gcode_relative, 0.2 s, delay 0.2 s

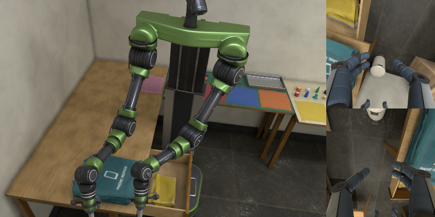R 712 -257 930, -9 4 -100, -94 -34 7, 49, tips 0 -33 146, 12 32 146, -12 32 147. L 641 -66 931, -4 -9 -100, 94 34 -7, 49, tips 0 34 146, 12 -32 147, -12 -32 147. Base. Camera 1230 148 2113, -74 -16 -65, -25 97 5

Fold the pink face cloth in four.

T1 G91 G1 X-0.1 Y0.2 Z0.4 A0.0 B0.0 C0.0 S49.2
T2 G91 G1 X-0.3 Y0.0 Z0.2 A0.0 B0.0 C0.0 S49.4
M100 (base) -5.0 -2.5 -1.7
